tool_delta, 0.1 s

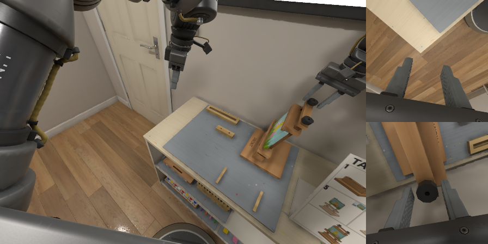R 474 314 399, -14 98 11, -71 -17 68, 41. L -30 274 462, -19 98 -1, -11 -3 -99, 43. Camera 1380, 0 73 68, 100 0 0

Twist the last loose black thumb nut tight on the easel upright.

R500501499500500454500 L500500500
